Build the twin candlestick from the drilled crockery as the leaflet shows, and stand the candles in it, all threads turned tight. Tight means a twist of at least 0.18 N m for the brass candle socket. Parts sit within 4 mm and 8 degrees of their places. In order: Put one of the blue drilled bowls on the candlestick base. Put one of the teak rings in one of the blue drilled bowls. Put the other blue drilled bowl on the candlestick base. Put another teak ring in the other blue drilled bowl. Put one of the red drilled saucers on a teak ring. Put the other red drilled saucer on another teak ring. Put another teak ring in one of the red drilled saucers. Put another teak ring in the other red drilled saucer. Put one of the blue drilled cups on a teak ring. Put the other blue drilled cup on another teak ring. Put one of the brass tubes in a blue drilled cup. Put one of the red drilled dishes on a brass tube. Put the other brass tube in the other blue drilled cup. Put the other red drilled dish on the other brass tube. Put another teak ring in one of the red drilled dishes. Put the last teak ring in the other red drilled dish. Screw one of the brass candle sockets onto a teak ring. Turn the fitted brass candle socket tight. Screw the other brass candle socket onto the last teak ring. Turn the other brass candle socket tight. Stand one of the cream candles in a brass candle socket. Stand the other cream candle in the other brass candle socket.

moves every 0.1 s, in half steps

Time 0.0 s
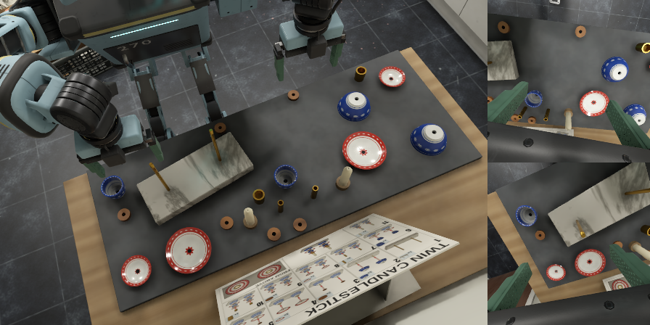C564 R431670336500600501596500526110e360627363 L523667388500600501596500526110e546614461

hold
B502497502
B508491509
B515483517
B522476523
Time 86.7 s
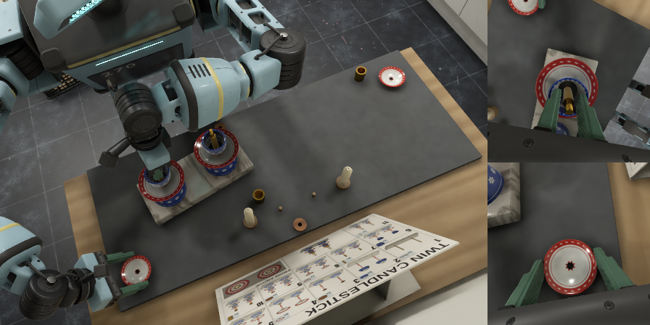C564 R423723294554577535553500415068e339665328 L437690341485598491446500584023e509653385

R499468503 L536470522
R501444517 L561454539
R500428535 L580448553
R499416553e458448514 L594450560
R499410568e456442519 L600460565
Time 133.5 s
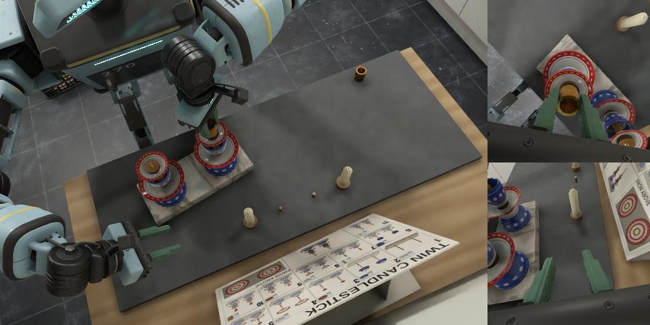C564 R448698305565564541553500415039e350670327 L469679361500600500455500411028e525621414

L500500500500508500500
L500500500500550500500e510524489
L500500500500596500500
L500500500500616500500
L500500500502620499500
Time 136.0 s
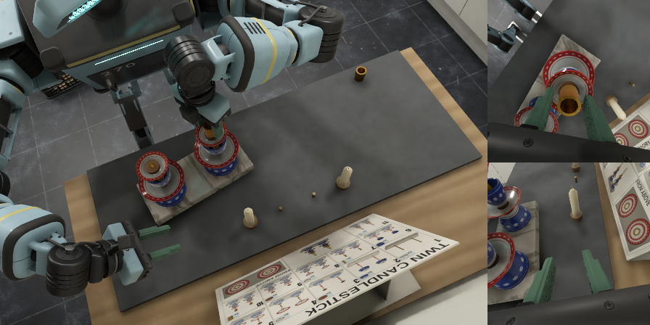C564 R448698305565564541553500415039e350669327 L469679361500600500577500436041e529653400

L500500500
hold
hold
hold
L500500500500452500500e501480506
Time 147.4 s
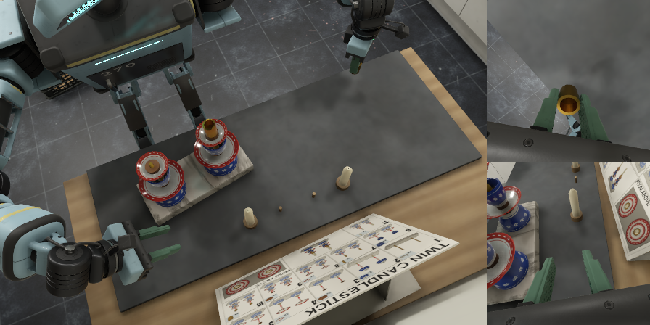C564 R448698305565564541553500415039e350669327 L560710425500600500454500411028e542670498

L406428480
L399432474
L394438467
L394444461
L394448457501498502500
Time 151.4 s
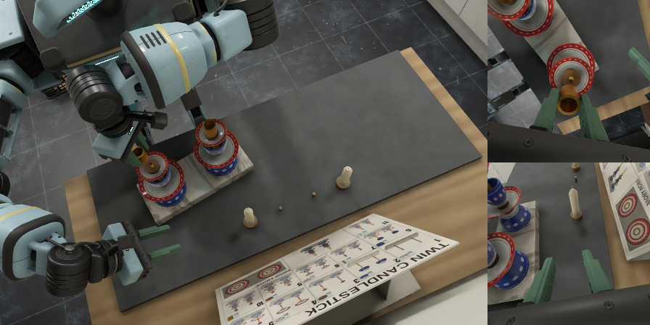C564 R448698305565564541553500415039e350669327 L434673342500600500470500405028e496628388

L520500491
L511504495
L504512498
L500520500
L500524500
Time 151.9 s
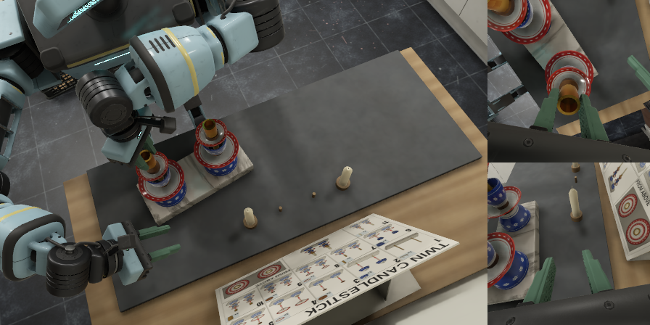C564 R448698305565564541553500415039e350669327 L437676341500600500470500405028e498629388

L500518500
hold
hold
L498506501500548500500
L498506501500596500500
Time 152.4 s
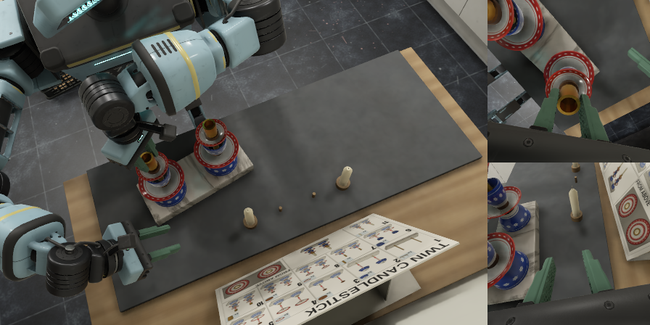C564 R448698305565564541553500415039e350669327 L437678341500600500448500414028e498631387

L498506501502616499500
L500506500502614499500
L500506500502616499500
L501506502502618499500
L501506502502618499500e501518493
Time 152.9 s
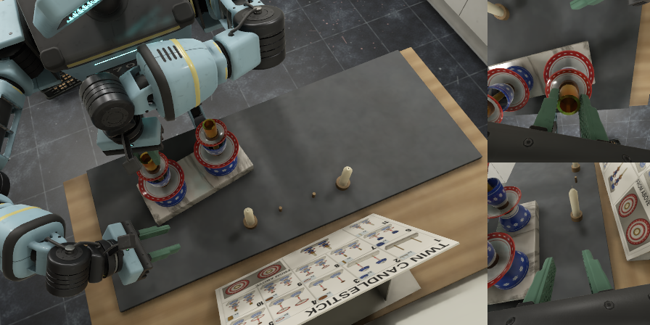C564 R448698305565564541553500415039e350669327 L437678341500600499400500503028e499637385

L501506502502616499500
L501506502502616499500
L501506502501616497500
L501506502501616497500
L501506502501616497500
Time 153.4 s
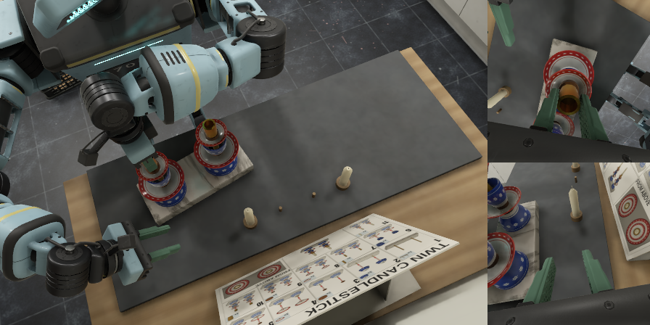C564 R448698305565564541553500415039e350669327 L437678341500600499454500589028e499642383

L501506502501618497500
L502506499501618497500
L502506499501616497500
L502506499502616499500
L502506499502618499500
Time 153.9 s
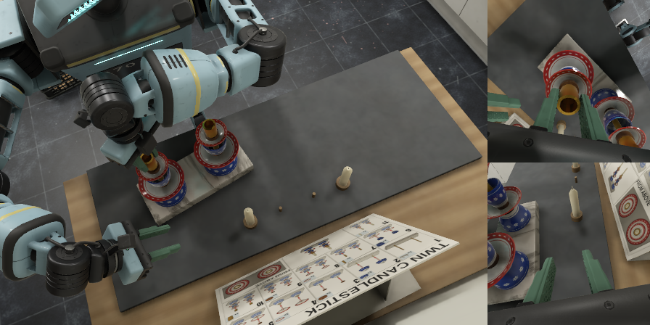C564 R448698305565564541553500415039e350669327 L437678341500600500556500583028e499646382

L502506499502616499500
L500506500502614499500e500500500
L500506500502612499500e505484507
L500506500502614499500
L500506500502614499500
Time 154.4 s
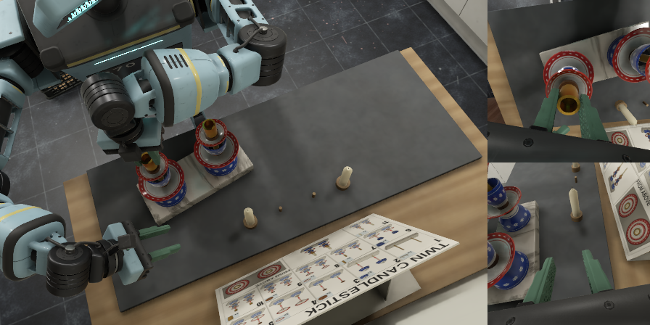C564 R448698305565564541553500415039e350669327 L437678341499600500600501494028e499646382

L500506500502616499500
L500506500502612499513
L500506500502574499500
L500506500500530500500
hold
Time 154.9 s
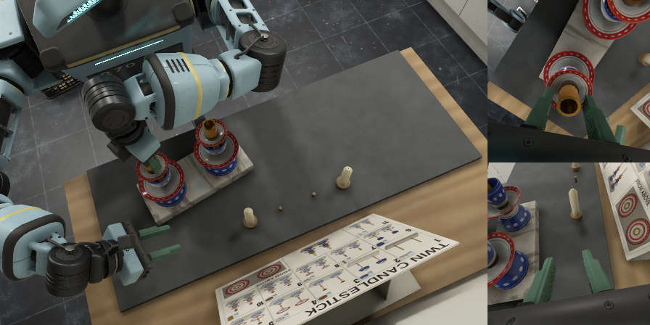C564 R448698305565564541553500415039e350669327 L437679341499600500576501435041e499649381

L500500500
hold
hold
L500500500500450500500e502480506
L500500500500400500500
L500498500500382500500
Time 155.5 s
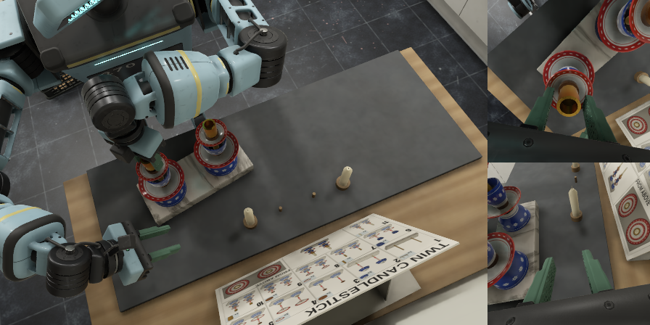C564 R448698305565564541553500415039e350669327 L437679341500600500594500465041e499646382

L500500500500380500500
L502500499500380500500e503480507
L500500500498380501500
L500500500498378501500
L500500500500378500500
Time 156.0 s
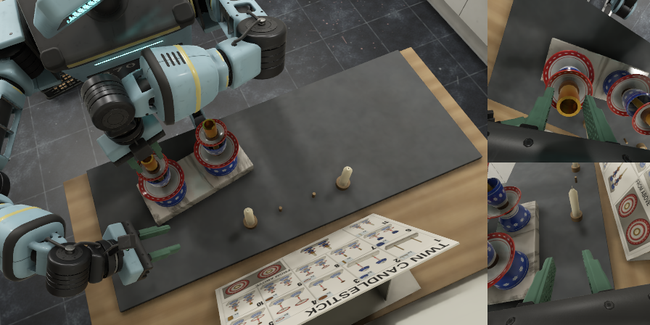C564 R448698305565564541553500415039e350669327 L437679341500600499572501569041e499642383

L500500500500380500500e499478507
L500500500498378501500
L500500500498378501500
L500500500500378500500
L500500500500380500500e498474510
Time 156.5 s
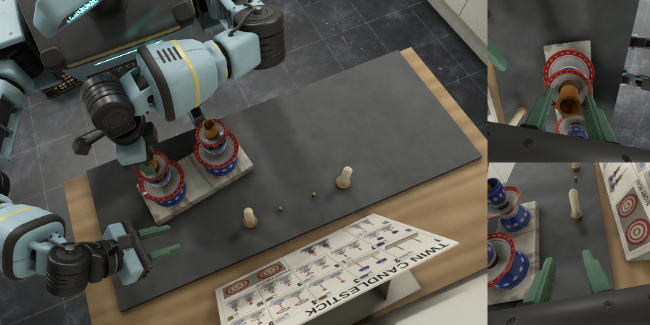C564 R448698305565564541553500415039e350669327 L437679341500600500469500595041e499637385

L500500500498378501500
L500498500498378501500
L500500500498378501500
L500500500500380500500e495472513
L500500500500378500500
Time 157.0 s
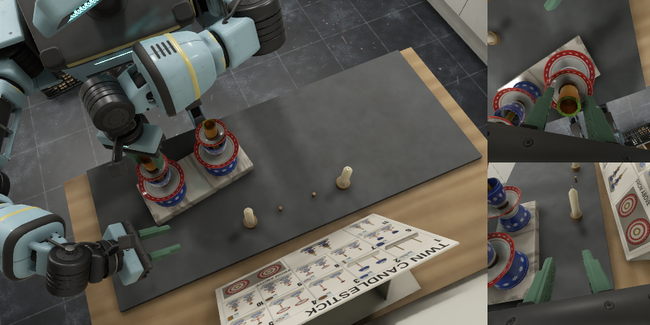C564 R448698305565564541553500415039e350669327 L437679341500600500401500513041e498630388

L500498500498380501500
L500500500498380501500
L500500500500378500500e489468516
L500500500500388500460
L500500500500428500500
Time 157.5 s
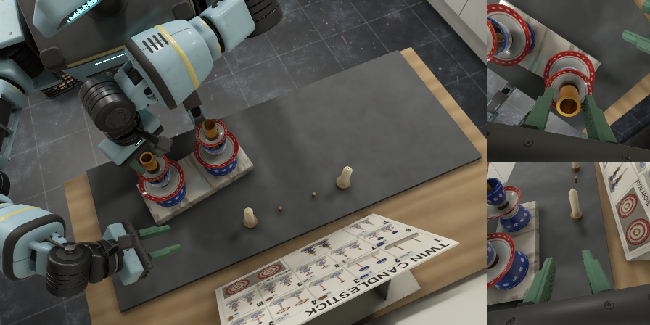C564 R448698305565564541553500415039e350669327 L437679341500600500443500418035e495622391

L500500500500474500500
L500500500
L500500500500508500500
L500500500500550500500
L500500500500596500500
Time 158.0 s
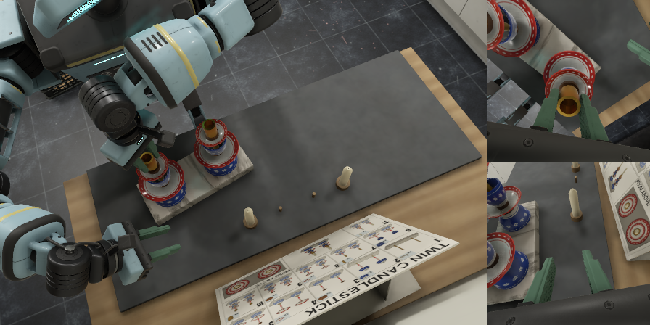C564 R448698305565564541553500415039e350669327 L437679341500600500441500420028e496622391

L500500500500616500500
L500500500502620499500
L500500500502622499500
L500500500502622499500e505522491
L500500500502622499500
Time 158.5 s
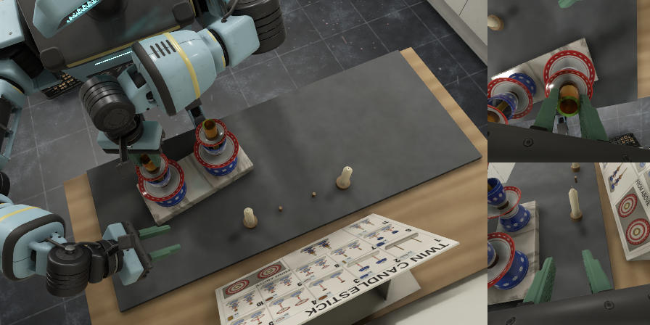C564 R448698305565564541553500415039e350669327 L437679341500600500402500518028e498630388

L500500500500620500500
L500500500500620500500
L500500500500620500500
L500500500502620499500
L500500500502620499500e501520493
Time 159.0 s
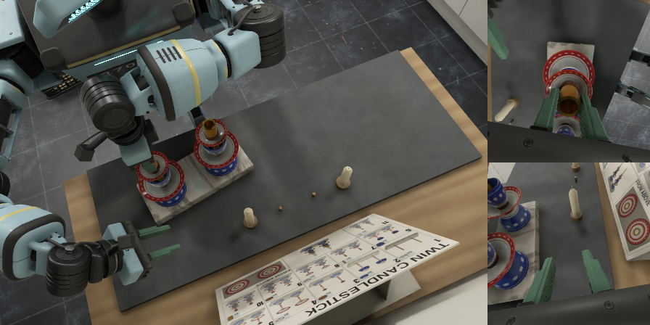C564 R448698305565564541553500415039e350669327 L437679341500600500473500596028e499637385

L500500500500620500500
L500500500500622500500
L500500500502622499500
L500500500502622499500
L500500500502620499500e498510496
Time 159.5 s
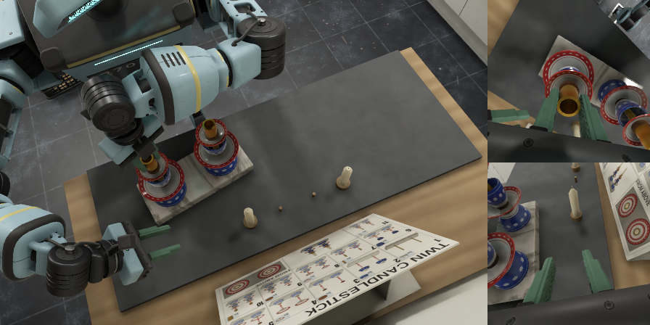C564 R448698305565564541553500415039e350669327 L437679341500600500575501567028e499643383

L500500500502622499500
L500500500502622499500
L500500500502622499500
L500500500500620500500
L500500500500612500513
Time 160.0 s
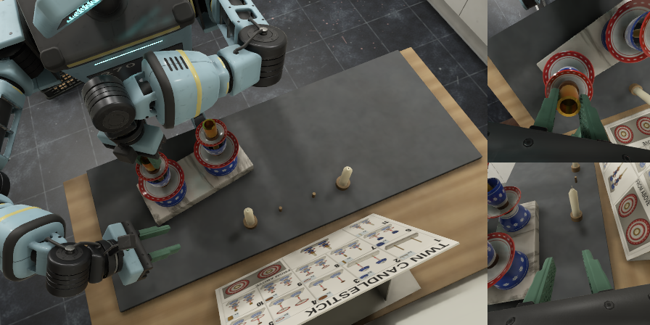C564 R448698305565564541553500415039e350669327 L437679341499600500592501462028e499647382

L500500500500572500500
L500500500500528500500
hold
hold
hold
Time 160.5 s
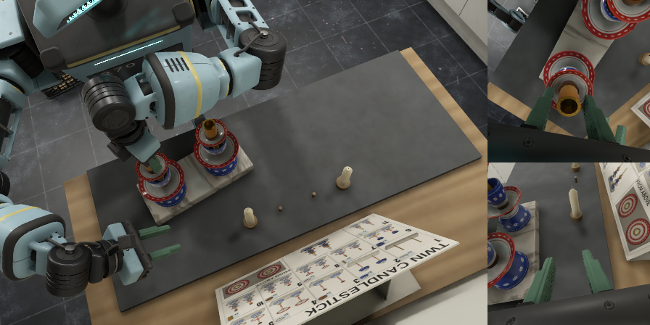C564 R448698305565564541553500415039e350669327 L437679341499600500575500434041e499648381

L500502500500450500500e503476507
L500500500500400500500
L500498500500380500500
L500500500500378500500
L500500500498380501500
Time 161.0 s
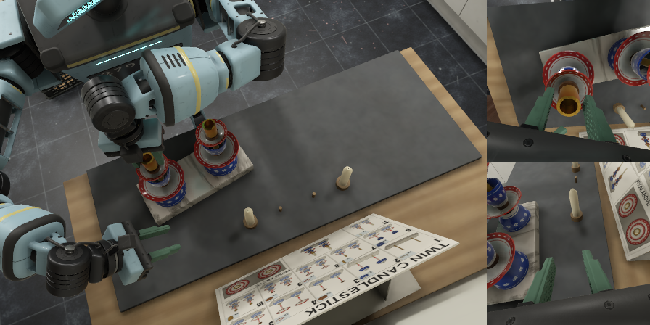C564 R448698305565564541553500415039e350669327 L437679341500600500598500521041e499643383

L500500500498380501500
L500500500500380500500e502476510
L500500500500378500500
L500500500500378500500
L500500500498380501500
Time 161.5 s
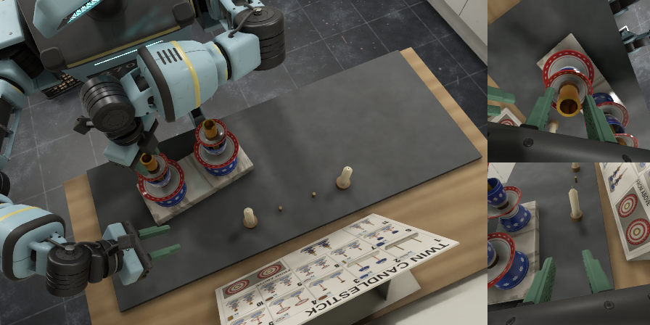C564 R448698305565564541553500415039e350669327 L437679341500600500524500597041e499638385

L500500500498378501500
L500500500498378501500e498472512
L500500500500380500500
L500498500500380500500
L500500500498378501500
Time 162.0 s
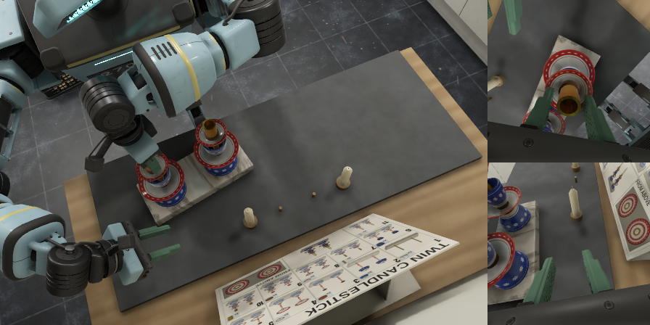C564 R448698305565564541553500415039e350669327 L437679341500600500423500564041e498631387

L500500500498378501500e495470513
L500500500498378501500
L500500500500380500500
L500500500500380500500
L500498500500380500500e487468516
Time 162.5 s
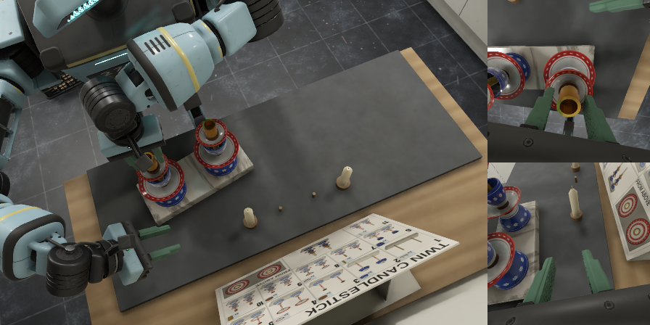C564 R448698305565564541553500415039e350669327 L437679341500600500409500459041e496624390

L500500500500378500500
L500500500498386501460
L500500500498428501500
L500500500500474500500
L500500500
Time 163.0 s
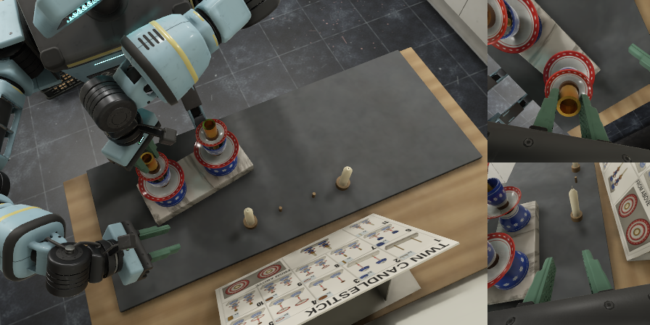C564 R448698305565564541553500415039e350669327 L437679341500600500454500411028e494619393

L500500500500508500500
L500500500502550499500e513528485
L500500500502596499500
L500500500502618499500
L500500500502620499500
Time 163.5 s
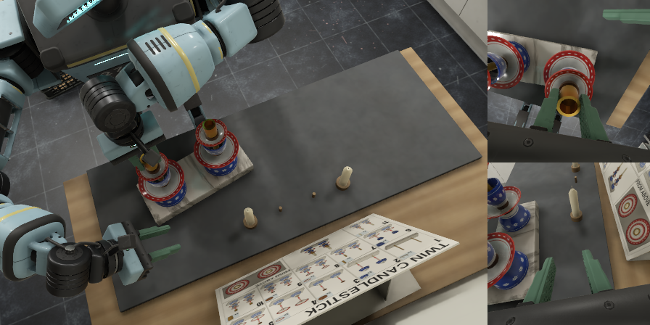C564 R448698305565564541553500415039e350669327 L437679341500600500408500462028e497625390

L500500500502620499500
L500500500502620499500
L500500500500616500500
L500500500500610500500e503510497
L500500500500610500500
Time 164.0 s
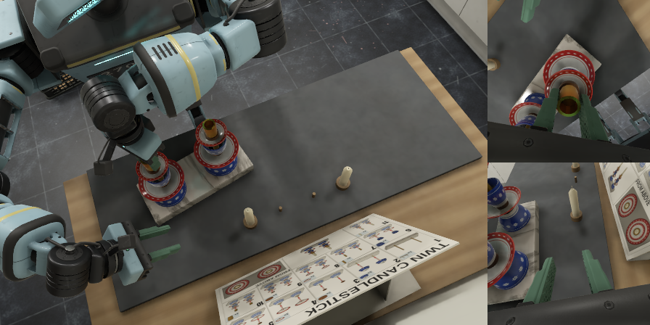C564 R448698305565564541553500415039e350669327 L437679341500600500422500562028e499632387

L500500500502616499500
L500500500502620499500
L500500500500620500500e503520492
L500500500500622500500
L500500500500622500500
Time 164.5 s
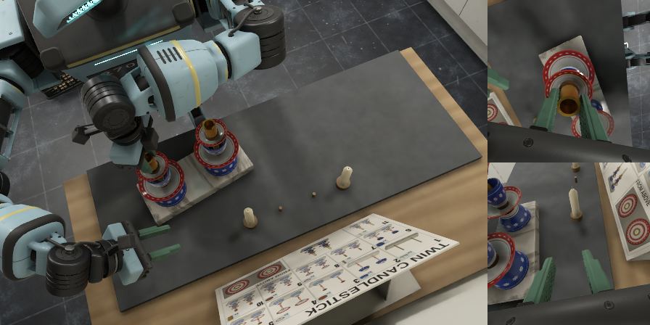C564 R448698305565564541553500415039e350669327 L437679341500600499521501598028e499637385

L500500500502622499500
L500500500502622499500
L500500500502620499500e498512494
L500500500502620499500
L500500500502622499500
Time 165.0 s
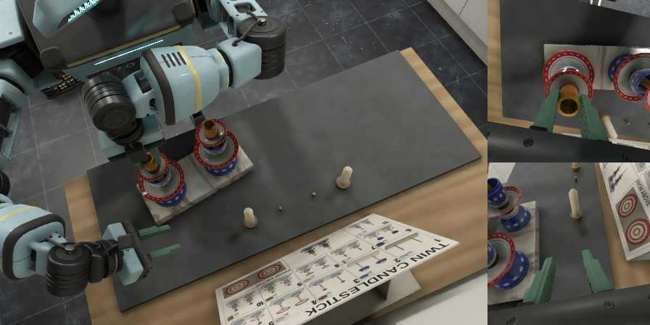C564 R448698305565564541553500415039e350669327 L437679341500600500597501524028e500642383

L500500500502622499500
L500500500502622499500
L500500500500620500513
L500500500500586500500
L500502500502538499500
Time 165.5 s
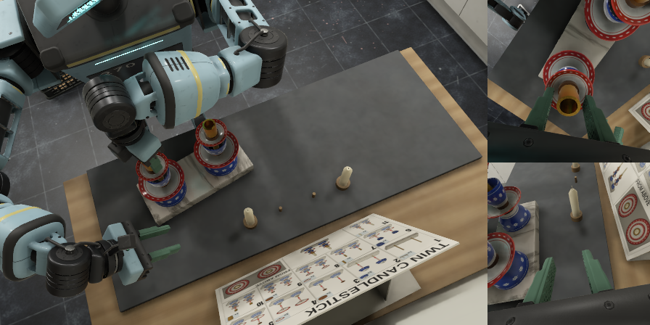C564 R448698305565564541553500415039e350669327 L437679341499600500578500437041e499647382

hold
hold
hold
L500500500498450501500e506478508
L500498500498400501500
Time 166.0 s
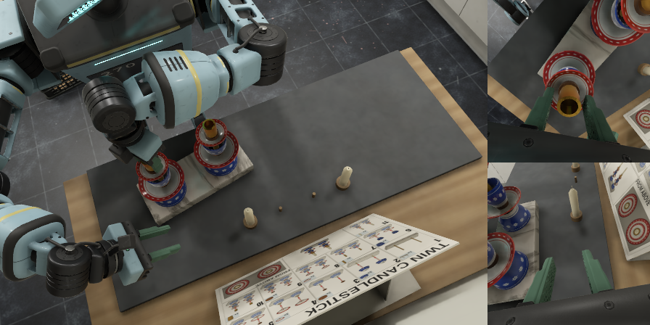C564 R448698305565564541553500415039e350669327 L437679341499600500589500455041e499646382

L500498500500380500500
L500500500500380500500e501478508
L500500500500378500500
L500500500498380501500
L500500500498380501500
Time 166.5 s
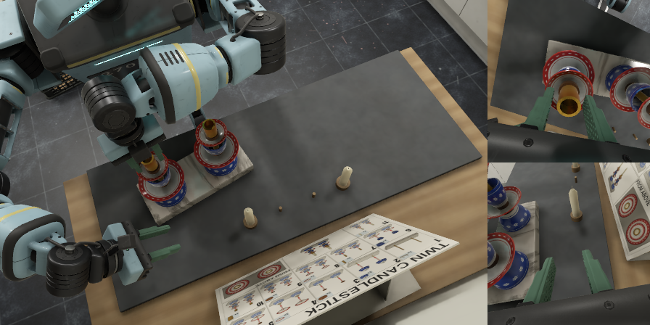C564 R448698305565564541553500415039e350670327 L437679341500600499579500561041e499640384

L500500500500380500500
L500500500500380500500e498474510
L500500500500380500500
L500498500498378501500
L500500500498378501500
